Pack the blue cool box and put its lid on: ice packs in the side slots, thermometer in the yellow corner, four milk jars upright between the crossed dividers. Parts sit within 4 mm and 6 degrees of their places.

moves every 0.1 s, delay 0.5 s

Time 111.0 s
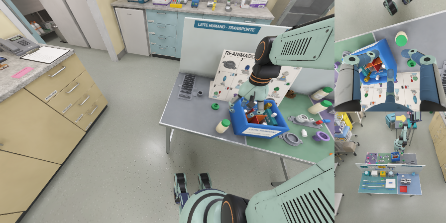C555 R585603326513599489452516586058t500463647i532519647m468519647e555508255 E497555

B454466579
B455467577
B457468572
B460470568
B463474562
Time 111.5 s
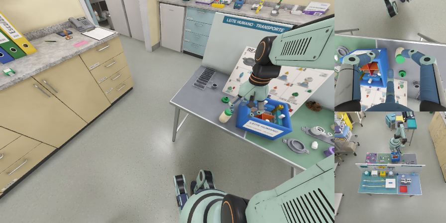C555 R585603326513599489452516586058t500463647i532519647m468519647e555508255 E497555

B467477556
B471480548
B475483541
B480487533
B486491524
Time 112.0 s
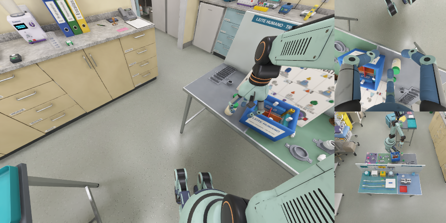C555 R585603326512599489452515586058t500463647i532519647m468519647e554508255 E497555

B492494514
B497498505
hold
hold
hold
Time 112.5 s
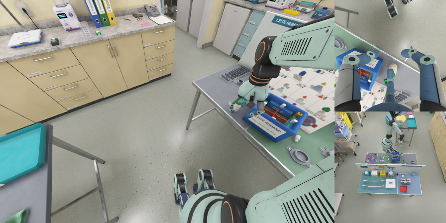C555 R585603326512599489452515586058t500463647i532519647m468519647e555508255 E497555

hold
hold
B498499500
B494496500
B489493501
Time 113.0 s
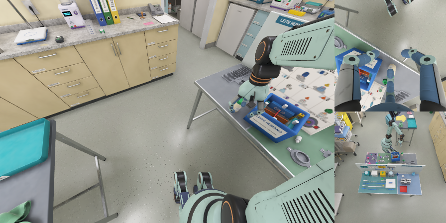C555 R585603326512599489452515586058t500463647i532519647m468519647e555508255 E497555

B484490502
B480487502
B477485502
B473483502
B469480502
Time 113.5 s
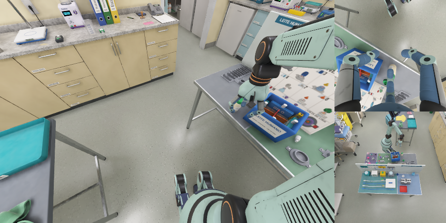C555 R585603326512599489452516586058t500463647i532519647m468519647e555508254 E497555

B465477502
B462475503
B459473503
B455471504
B452469504
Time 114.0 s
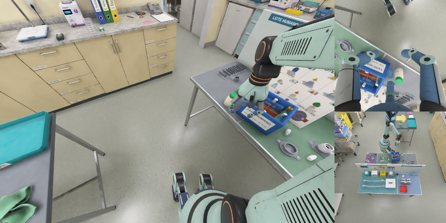C555 R585603325512599489452516586058t500463647i532519647m468519647e554508256 E497555

B450468504
B447466504
B444465504
B443463504
B442462505
